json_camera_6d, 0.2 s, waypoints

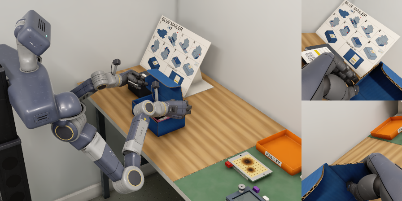R 133 9 2020, 23 -14 96, 97 13 -21, 0, tips 15 46 122, 21 58 126, 4 62 125, -12 69 121, -28 55 109. L -24 -85 2147, 91 36 19, -4 53 -85, 1, tips 15 -36 124, 21 -52 126, 4 -51 125, -13 -59 121, -28 -49 109. Base. Camera 1221, 0 -85 -53
{"right": {"position": [0.133, 0.009, 2.020], "rotation": [0.095, -0.982, -0.161, 0.969, 0.129, -0.213], "gripper": 0.000, "thumb": [0.015, 0.046, 0.122], "index": [0.021, 0.058, 0.126], "middle": [0.004, 0.062, 0.125], "ring": [-0.012, 0.069, 0.121], "little": [-0.028, 0.055, 0.109]}, "left": {"position": [-0.024, -0.085, 2.147], "rotation": [0.404, -0.768, -0.497, -0.036, 0.530, -0.847], "gripper": 0.001, "thumb": [0.015, -0.036, 0.124], "index": [0.021, -0.052, 0.126], "middle": [0.004, -0.051, 0.125], "ring": [-0.013, -0.059, 0.121], "little": [-0.028, -0.049, 0.109]}, "base": [0.000, 0.000, 0.000]}

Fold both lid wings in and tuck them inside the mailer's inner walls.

{"right": {"position": [0.136, 0.010, 2.020], "rotation": [0.048, -0.990, -0.135, 0.994, 0.061, -0.093], "gripper": 0.000, "thumb": [0.018, 0.053, 0.119], "index": [0.020, 0.049, 0.122], "middle": [0.004, 0.060, 0.124], "ring": [-0.013, 0.069, 0.121], "little": [-0.028, 0.055, 0.109]}, "left": {"position": [-0.025, -0.090, 2.154], "rotation": [0.419, -0.740, -0.527, -0.114, 0.533, -0.838], "gripper": 0.000, "thumb": [0.013, -0.046, 0.121], "index": [0.020, -0.041, 0.121], "middle": [0.004, -0.051, 0.125], "ring": [-0.012, -0.059, 0.121], "little": [-0.028, -0.049, 0.109]}, "base": [0.000, 0.000, 0.000]}
